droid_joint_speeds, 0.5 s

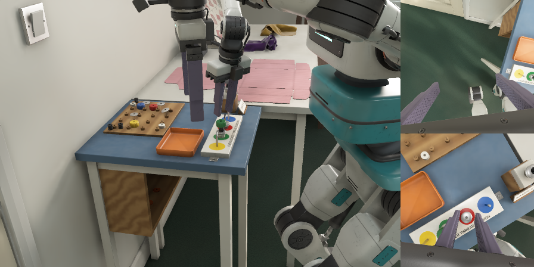R joints 111 41 -116 129 -92 81 -35, 360 -196 75, 10 -17 -98, -86 -51 0, 34. L joints 118 33 -99 87 -67 98 -126, 481 166 258, 0 0 -100, 0 -100 0, 128. Torso joints 280. Base. Camera 544 917 561, -9 -89 -45, -99 12 -4

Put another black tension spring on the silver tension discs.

[0.05, 0.34, -0.06, -0.34, -0.10, 0.01, -0.92, 0.84, 0.00, 0.00, 0.00, 0.00, 0.00, 0.00, 0.00, 0.00, 0.000, 0.000, 0.000, 0.000]
